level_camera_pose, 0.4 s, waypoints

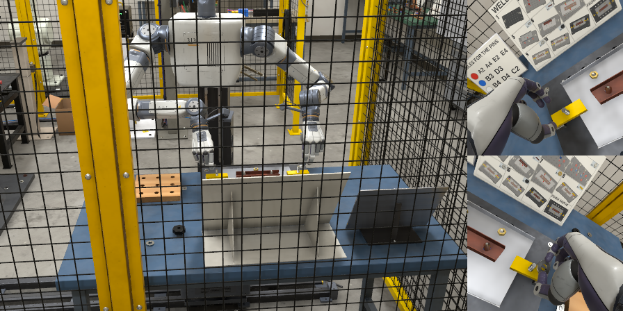R -79 810 1661, 17 99 1, 9 0 -100, 10, tips 18 28 107, 18 63 108, 6 44 68, -10 41 60, -21 40 54. L 263 789 1690, -7 100 0, -9 0 100, 35, tips 15 -22 124, 24 -72 125, 6 -72 125, -10 -40 66, -22 -39 59. Base. Camera 910, 0 42 91, 100 0 0
R480703665517599501509500400010t500500500i500500500m500500500r500500500l500500500 L566697673493600500491500600035t500500500i500500500m500500500r500500500l500500500 B500500500

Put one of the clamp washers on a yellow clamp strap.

R484704665517598501509500400007t499501499i500496498m500500499 L566697673493600500492500600035
